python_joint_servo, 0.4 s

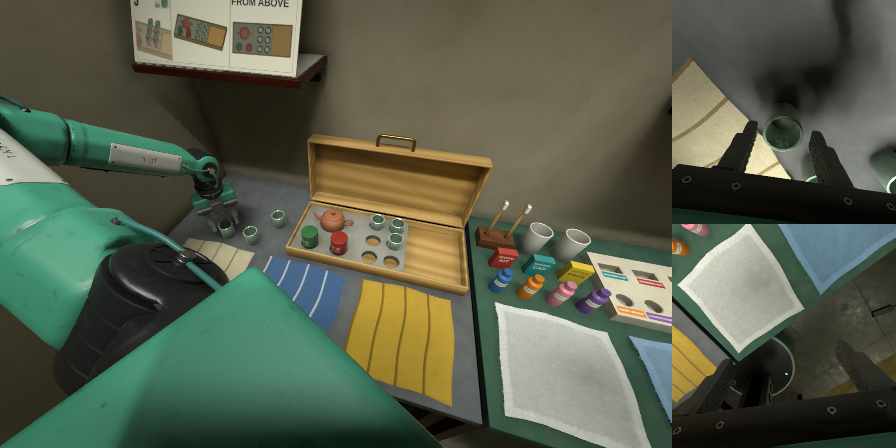R joints 107 60 -93 113 -77 98 -126, 512 -300 306, 0 0 -100, 0 -100 0, 110. L joints 42 110 -79 104 -81 53 -114, 284 690 56, -1 -1 -100, 96 -28 -1, 57. Torso joints 636. Base. Head 43 46. Camera 111 56 630, 51 47 -72, 68 -73 0
right.servo_j([1.868, 1.042, -1.618, 1.971, -1.349, 1.705, -2.200])
right.gripper.move(0.110)
left.servo_j([0.732, 1.917, -1.383, 1.807, -1.417, 0.929, -1.992])
left.gripper.move(0.057)
torso.move(0.636)
base.move(0.000, 0.000, 0.000)
head.move(0.749, 0.801)

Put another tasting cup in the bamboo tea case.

left.servo_j([0.718, 1.897, -1.406, 1.796, -1.433, 0.887, -1.983])
left.gripper.move(0.054)
